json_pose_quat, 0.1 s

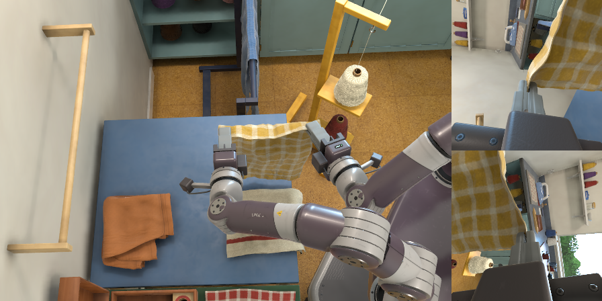R 405 -25 1205, 77 -58 -28, 17 -24 95, 2. L 577 85 1207, 50 -81 -31, -16 26 -95, 2. Base. Camera 286 494 2246, 24 -33 -91, -87 -49 -5
{"right": {"position": [0.405, -0.025, 1.205], "rotation": [0.523, 0.733, 0.325, 0.291], "gripper": 0.002}, "left": {"position": [0.577, 0.085, 1.207], "rotation": [0.162, -0.222, 0.777, -0.566], "gripper": 0.002}, "base": [0.000, 0.000, 0.000]}

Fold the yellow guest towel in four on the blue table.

{"right": {"position": [0.406, -0.027, 1.196], "rotation": [0.520, 0.735, 0.322, 0.294], "gripper": 0.003}, "left": {"position": [0.578, 0.083, 1.198], "rotation": [0.162, -0.222, 0.779, -0.564], "gripper": 0.003}}
